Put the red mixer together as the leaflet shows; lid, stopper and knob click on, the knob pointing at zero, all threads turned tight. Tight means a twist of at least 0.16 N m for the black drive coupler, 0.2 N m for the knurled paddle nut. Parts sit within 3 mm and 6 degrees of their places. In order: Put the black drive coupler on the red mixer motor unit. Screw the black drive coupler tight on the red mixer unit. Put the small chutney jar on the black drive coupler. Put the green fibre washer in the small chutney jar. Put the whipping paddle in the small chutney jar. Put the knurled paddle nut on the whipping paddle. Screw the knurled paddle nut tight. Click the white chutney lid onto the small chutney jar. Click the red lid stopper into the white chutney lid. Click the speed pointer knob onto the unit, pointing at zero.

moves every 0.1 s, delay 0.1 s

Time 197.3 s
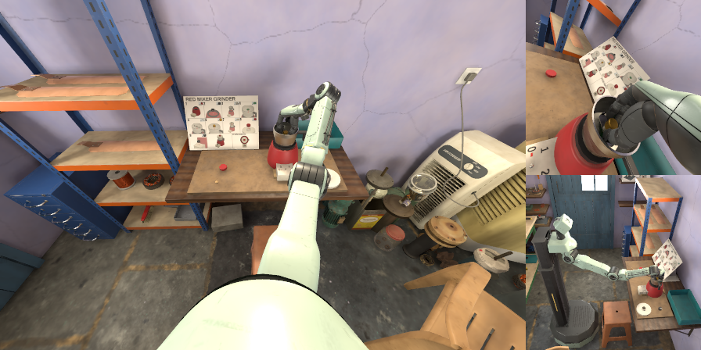C546 R525615432491599509428487568020t520537649i531576650m509577650r486548580e529593333 E500546

R500500500500504500500t500505498i500498499r500500499
R499500500500513500500t500509497i499496498m499497498r500500497
R499500499500519500500t500511496i499495498m499496497r500500496
R499499499500524500500t501510497m499496498
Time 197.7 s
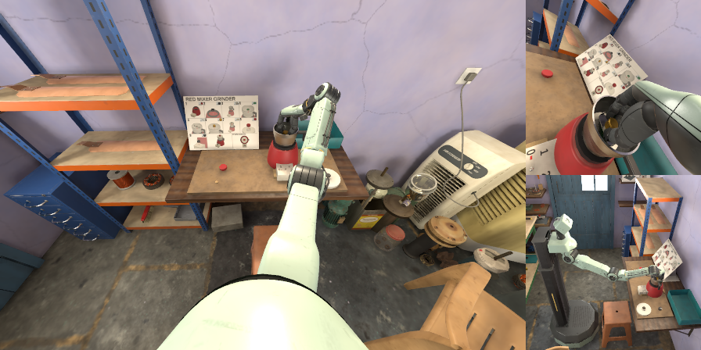C546 R525615432492599510436487576017t519539649i531575650m508576650r486548578e528595332 E500546

R499499499500527500500m500495499r500500497
R498499499500530500500i499495499r500500497
R498499500499535500500r500500497
R498499500499539499500m500495498r500501497
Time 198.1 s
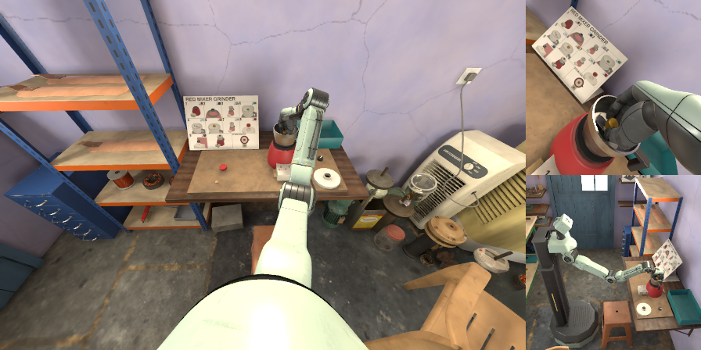C546 R525615432496599513475487596017t519539648i531575650m508576650r486548574e522610329 E500546

R498499500500540499500r500501497
R498499500500539499500
R498499500499538499500r500501497
R498500500499538499500
